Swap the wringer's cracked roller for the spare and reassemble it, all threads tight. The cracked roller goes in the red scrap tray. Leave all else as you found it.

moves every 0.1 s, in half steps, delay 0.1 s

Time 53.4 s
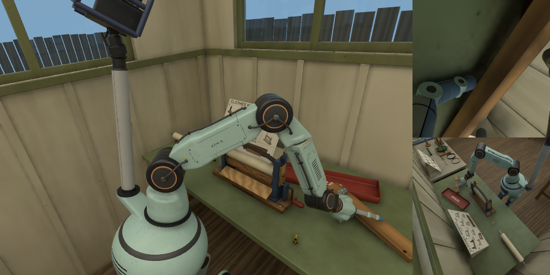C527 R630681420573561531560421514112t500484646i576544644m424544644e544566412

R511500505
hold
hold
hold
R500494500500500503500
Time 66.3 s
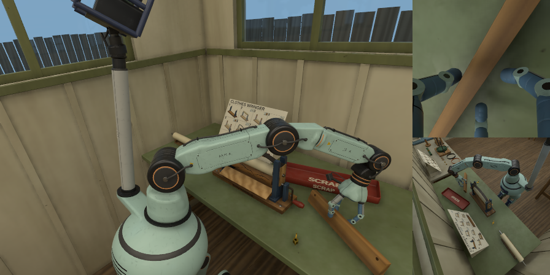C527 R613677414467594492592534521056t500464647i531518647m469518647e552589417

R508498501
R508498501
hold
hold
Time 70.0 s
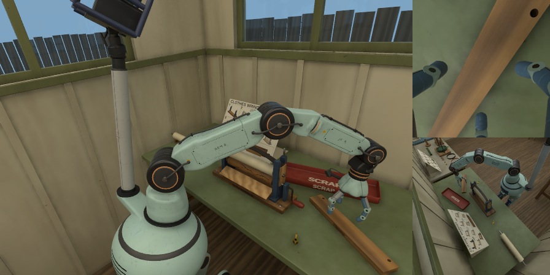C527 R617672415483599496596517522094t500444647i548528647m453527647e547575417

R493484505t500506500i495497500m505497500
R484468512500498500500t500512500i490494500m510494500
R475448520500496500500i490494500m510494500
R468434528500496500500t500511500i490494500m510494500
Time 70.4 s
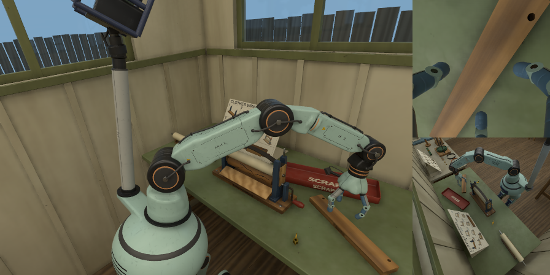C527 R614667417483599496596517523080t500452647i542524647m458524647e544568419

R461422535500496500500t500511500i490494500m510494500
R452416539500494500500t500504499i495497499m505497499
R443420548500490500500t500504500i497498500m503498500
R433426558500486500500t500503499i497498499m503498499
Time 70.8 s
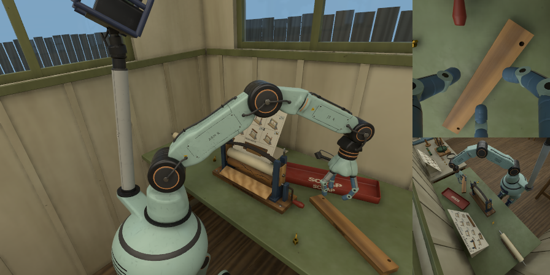C527 R607653423484599496595516526059t500463647i533519647m468519647e537556422

R425428563500484500500t500507499i493496499m507496499
R424426566501484502500t500501500i498499500m502499500
R423426567503482500500t500504499i494497499m505497499
R421426568502480499500t500498501i502501501m498501501
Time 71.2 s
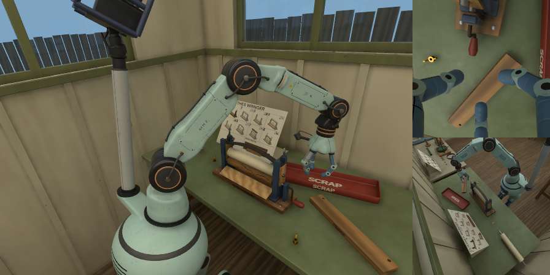C527 R590634438486599494591515538050t500466646i528516646m472516646e517536429

R423426567500482500500
R426430565501482502500t500498501
R430440560501482502500
R435456556500484500500
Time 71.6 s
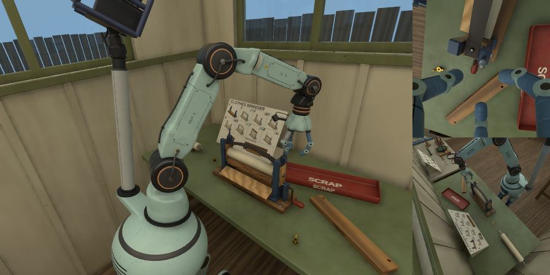C527 R573619452489599493585513550052t500465647i530517647m471517647e500526431

R429478563502484499500
R422498570503484500500
R417510574501484502500
R417518574500484500500
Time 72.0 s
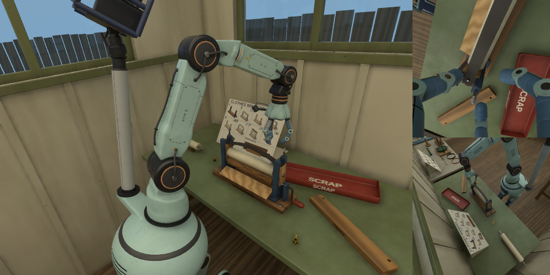C527 R557615466491599492579512560053t500465647i530517647m470517647e490522432

R429528563502488499500
R448538547503492500500
R470556526
R488568511
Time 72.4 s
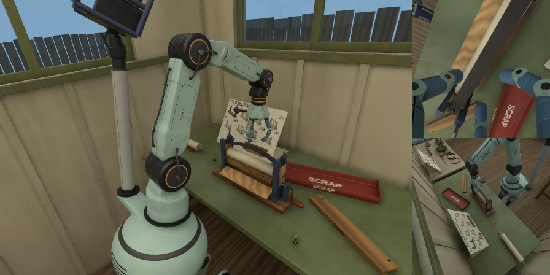C527 R544621477492599492574511566053t500465647i530517647m470517647e487521433

R498562504
R501544502
R500524500
hold
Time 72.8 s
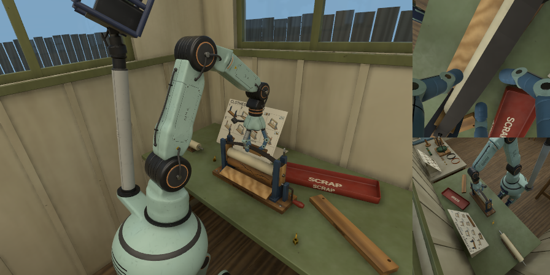C527 R542633479491599492574512567053t500465647i530517647m470517647e491524437

hold
hold
Rt500505500i495498500m504498500
hold
Rt500505500i495497500m504498500
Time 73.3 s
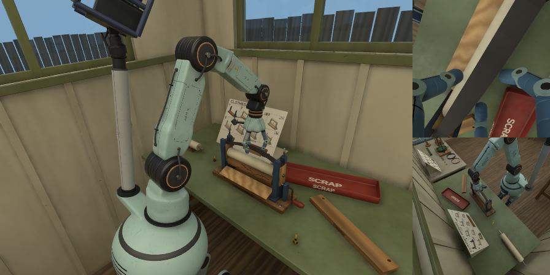C527 R542634479492599492574512567052t500466647i529517647m471517647e491524437

Rt500505500i496497500m504498500
Rt500505500i496497500m504498500
Rt500505500i496497500m504498500
Rt500505500i495497500m504498500
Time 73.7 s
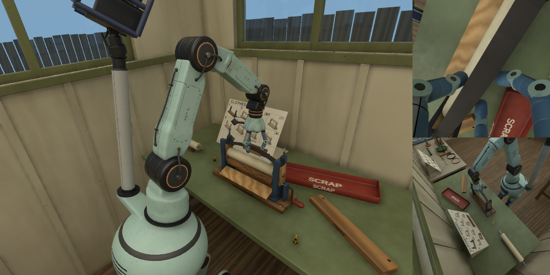C527 R542634479492599492574512567039t500473647i524514647m476514647e491524437

Rt500500499i495498500m504498500
Rt500499500i495498500m504497500
Ri495497500m504497500
Ri495497500m504497500
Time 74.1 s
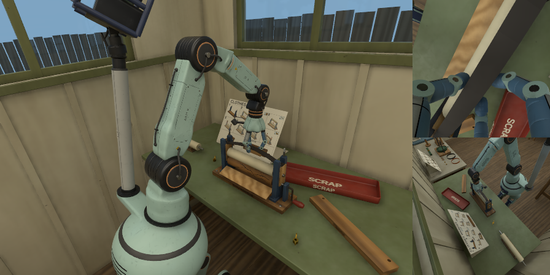C527 R542634479492599492574512567030t500475646i518511647m480512647e491524437

Ri495497500m504498500
Ri495497500m505498500
Ri495497500m505498500
Ri495497500m505497500
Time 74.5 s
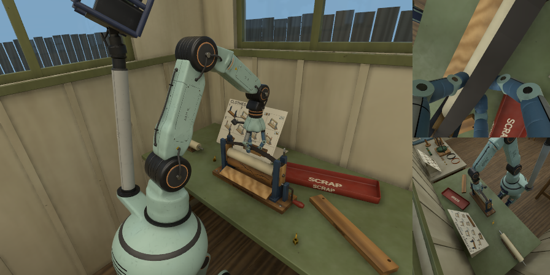C527 R542634479492599492574512567023t500474647i513508647m485509647e491524437

Ri495497500m505497500
Ri495497500m505497500
Ri495497500m505497500
Rm505497500
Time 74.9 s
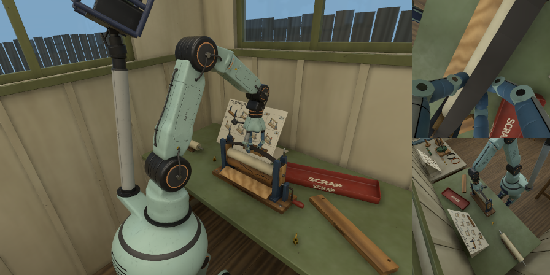C527 R542634479492599492574512567015t500474647i507504647m490506647e491524437

Rt500501500i498499499
Rt500505498i494497496m506497496
Rt500505500i497499499m504498499
Rt500501499i497499498m503499498
Rt500504498i493497496m508496496
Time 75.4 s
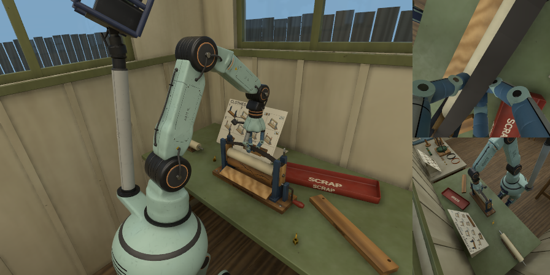C527 R542634479492599492574512567008t500477646i506502647m494502647e491524437

Rt500506497i489494493m511494493
Rm511495494
R500500500
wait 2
R500492500
R500484500
R500478500
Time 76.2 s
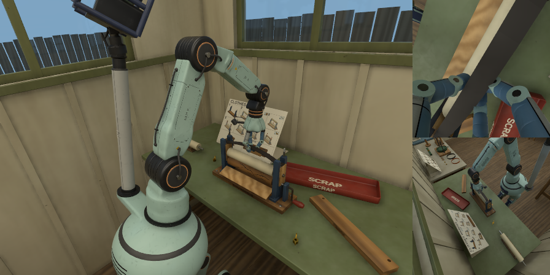C527 R542634479492599492574512567007t500477646i505501647m494502647e491524437

R500472500
R500460500
R499454498
R499468498
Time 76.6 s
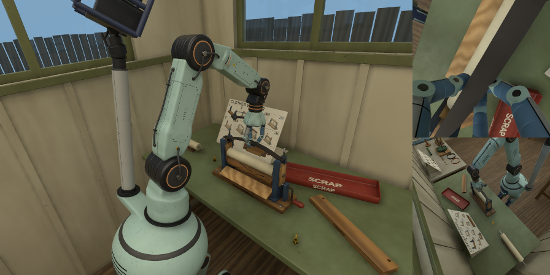C527 R542627479492599492574511567007t500477646i505501647m494502647e489522435

hold
hold
hold
R485500506
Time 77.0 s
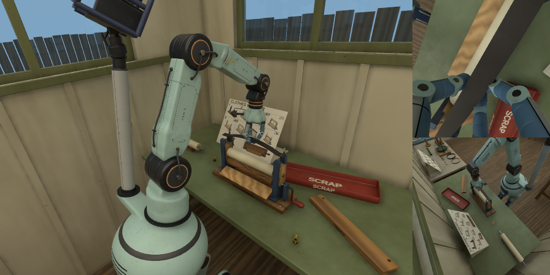C527 R542624478492599492574512567007t500477646i506501647m494502647e487522434

R465500513
R443500521
R426498528
R411498534498502501500
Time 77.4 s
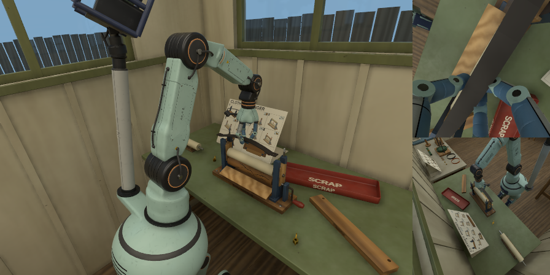C527 R533624482492599492574511567007t500477646i506501647m494502647e484520433

R401502536
R398512536
R404524534500500503500
R419538531
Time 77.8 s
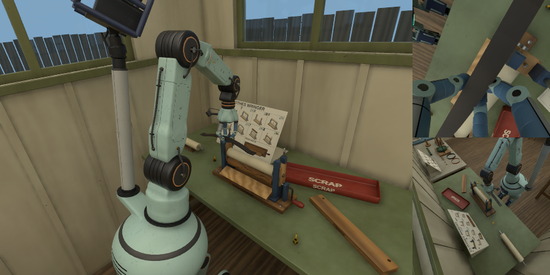C527 R509627490492599491574512566007t500477646i506501647m494502647e478518431

R433552526
R434574525
R433588526500502503500
R433598526
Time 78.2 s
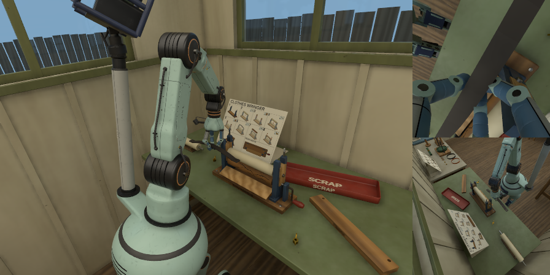C527 R496640495491599490574513566007t500477646i506501647m494502647e479520436

R434600525
R436604524
R440602523
R446596521
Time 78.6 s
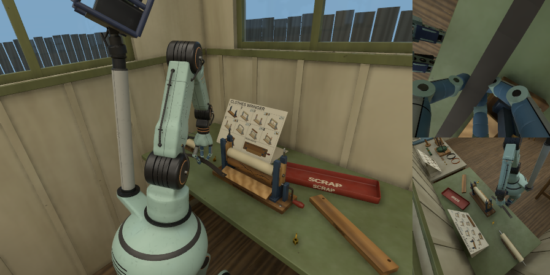C527 R480664500490599490575514565007t500477646i506501647m494502647e481530458

R454588518
R469570512
R483554504
R494536502
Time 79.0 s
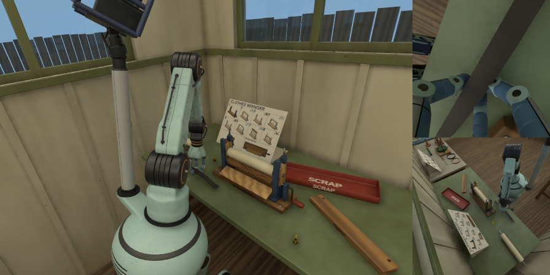C527 R473679503490599490574514565007t500477646i506501647m494502647e480538469

R500522500
R500510500
hold
R500502500i489497495
hold
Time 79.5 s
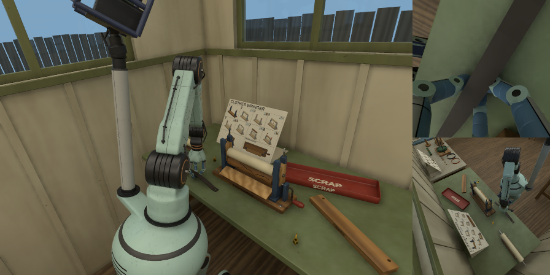C527 R473683503490599491574514565006t500478645i505500647m494501646e481541473

Rt500503499i492498496m507498496
Rt500501500i497499499m503499499
Rt500499500i501501500m499501500
Rt500497500i503502500m497502500
Rt500495500i505503500m496503500
Rt500482500i525516499m477515499
R500502500t500476501i536524498m465523498
Rt500484500i537525496m463524496
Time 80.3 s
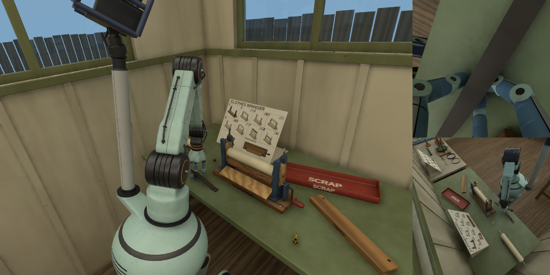C527 R473683503490599491574514565019t500470646i510503646m489504646e481541473

Rt500496500i530521496m470520496
Rt500505500i520515497m481513497
hold
Ri505504501m507495504
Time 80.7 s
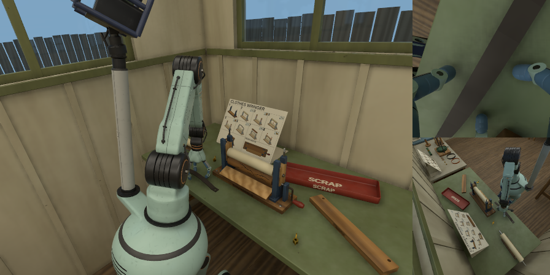C527 R473683503490599491574514565088t500458646i548529641m450530642e481541473

Rt500501500i499500503m514491505
R500502500i495497504m517489505
Ri488492504m518488503
R497506500500500503500i486490503m518489501
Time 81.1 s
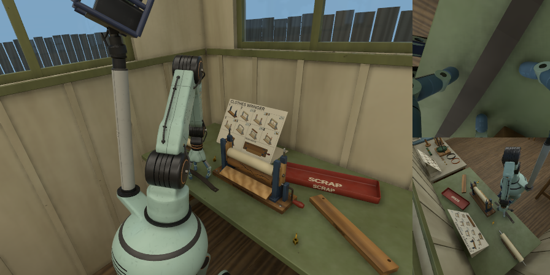C527 R473682503491599491575513565085t500460646i549530643m454527645e480541472

Ri485489502m515492500
Ri486490502m510495500
Ri487491501m502499500
Ri488492501m495503500
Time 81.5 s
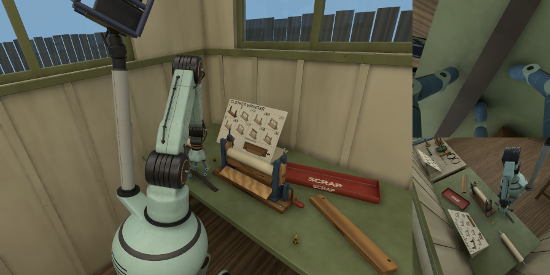C527 R473682504490599492575513565063t500460647i539523646m471516647e481541472

Rm493504500
R499508496m493504500
R499506496i496498500m494504500
R499490496i498500500m495504500
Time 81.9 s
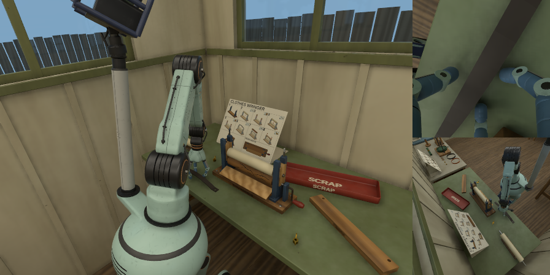C527 R473682504490599492575513565059t500459647i531516647m468518646e481541472

R499468496i499501500m495503500
R500440497i504503500m499501500
R507424495i506504500m501499500
R526426481
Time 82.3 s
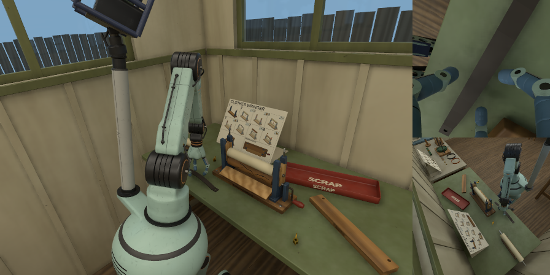C527 R473673503490599491575514565063t500459647i530517647m463521646e479534464

R548430468500500497500
R566428455502500496500
R578424447502500496500
R584420442502500496500
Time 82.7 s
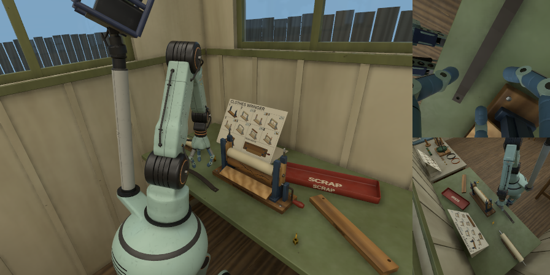C527 R482659497491599492575512565065t500459647i535520647m464520646e480526451

R584422442504500495500
R581426445503498493500
R581432445503498493500
R589444442504500492500
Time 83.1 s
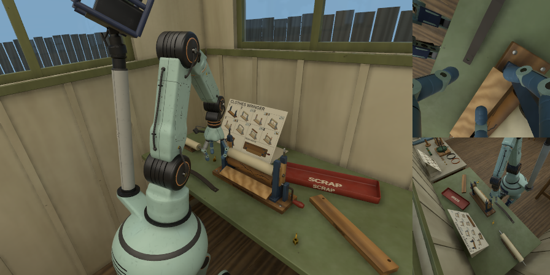C527 R500643485494600496575507566065t500459647i535520647m464520646e478519432

R595454437504500492500
R597460436504500492500
R602458433505498489500
R602458433505498489500
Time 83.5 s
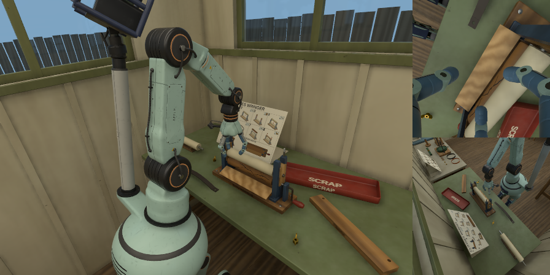C527 R521632472499600500575501566065t500459647i535520647m464520646e473516422

R603458434504500492500
R605460433504500492500
R601462435504500492500
R589472442503500493500
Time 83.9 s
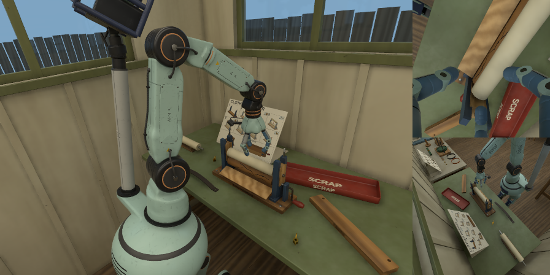C527 R543622458504600505574493567065t500459647i535520647m464520646e472516422

R577488450501500494500
R559522463
R541554475
R522576489500500497500
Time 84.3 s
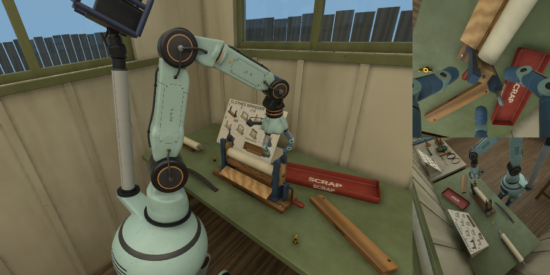C527 R559621447507599507574490567065t500460647i535520647m464520646e480517424

R508582497
R500568500
R498548501
R500526500
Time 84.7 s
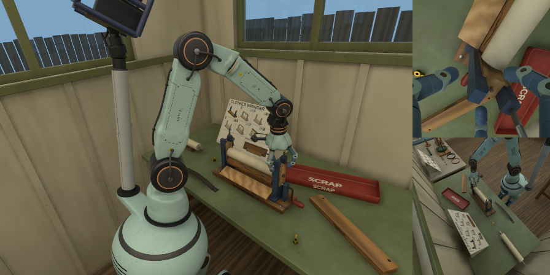C527 R562636446508599507574489567065t500460647i535520647m464520646e490521426

hold
hold
hold
R499498498
R499496498499500498500
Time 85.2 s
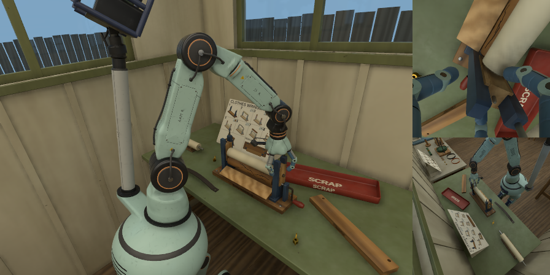C527 R562640446508599507574489567065t500459647i535520647m464520646e492521426

hold
hold
hold
Ri497498501m503498501
hold
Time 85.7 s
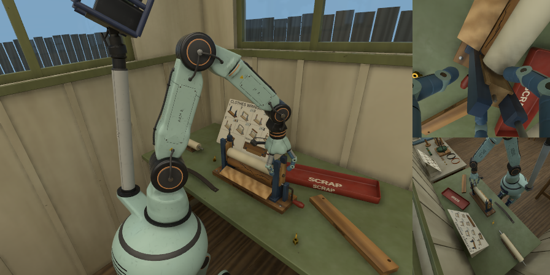C527 R562639446509599507574489567065t500459647i535520647m465520646e491521426

Ri497498501m503498501
Ri496498501m504498501
hold
Ri496498501m504498501
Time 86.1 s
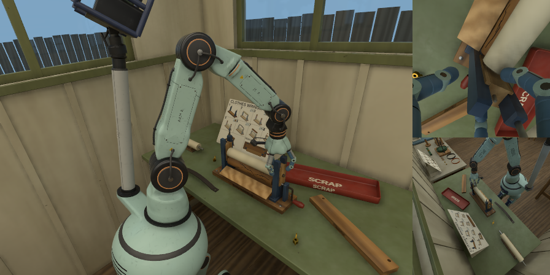C527 R562639446509599507574489567059t500459647i531518648m468518648e491521426

Ri496498501m504498501
hold
Ri496498501m504498501
Ri496497500
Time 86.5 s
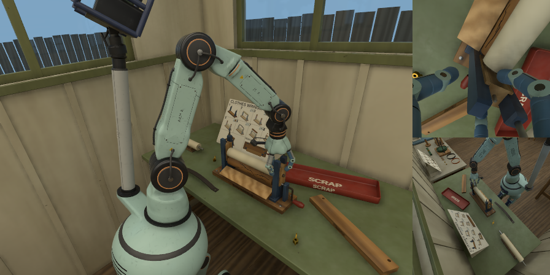C527 R562639446509599507574489567053t500459647i527516649m472516649e491521426

Ri495497500m504498501
Ri495497499m505497500
Ri494497499m505497500
Ri494497499m506496499
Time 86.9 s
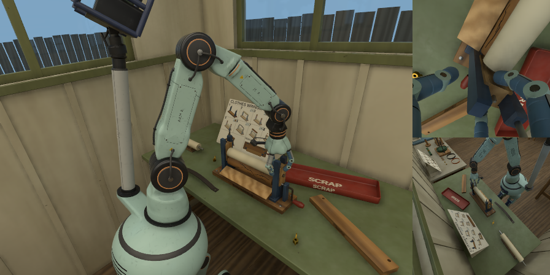C527 R562639446509599507574489567047t500459647i523513649m477514650e491521426

Rm506497499
R499496498
R499482498
R499462498
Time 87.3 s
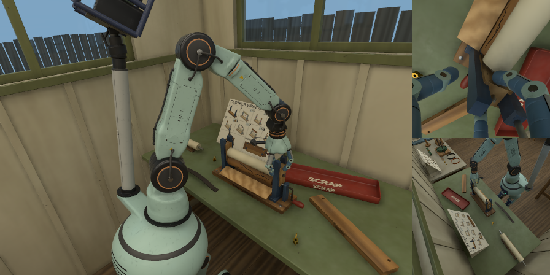C527 R562638446509599507574489567045t500459647i523512650m478512650e490521426

R499436498
R497418500
R497422500
R499436498
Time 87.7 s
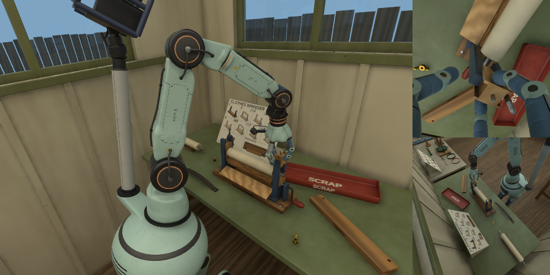C527 R562624446509599507574488567045t500459647i522512650m478512650e484518424

R500464500
R501488502
hold
hold
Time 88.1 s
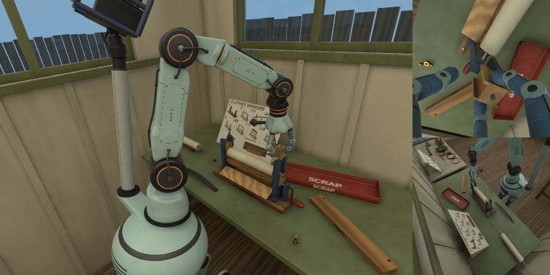C527 R562617445509599507574489567044t500460647i522511650m478511650e479517423

R493500483
R486500463
R478500442
R472504429
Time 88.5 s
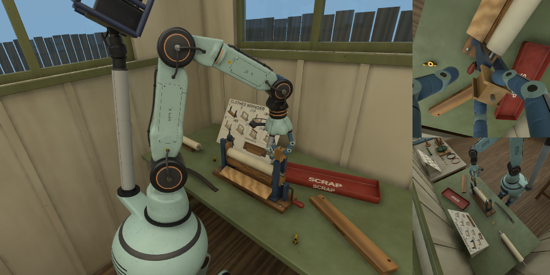C527 R560618440509599507574489567044t500460647i522511650m478511650e478517423

R471516428
R474534435500500503500
R479566446
R484592457
